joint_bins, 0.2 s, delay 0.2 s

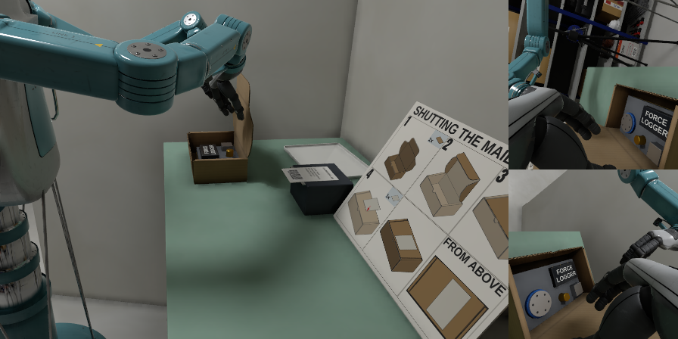R joints 84 24 -73 80 92 -64 -61, 562 -29 181, 38 3 -93, -24 97 -7, 48, tips 15 15 125, 21 78 125, 4 78 125. L joints 56 30 -25 79 90 -89 -94, 557 170 184, 42 -31 -86, 41 90 -13, 45, tips 15 -19 124, 21 -76 125, 4 -80 125. Torso joints 338. Base. Camera 298 -1008 476, 29 87 -40, 95 -30 4

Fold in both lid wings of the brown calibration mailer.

135 120 127 110 132 109 98 94 128 136 127 128 124 128 128 126 128 157 110 106 90 112 110 101 111 128 130 128 128 127 128 128 130 128 128 128 128 128
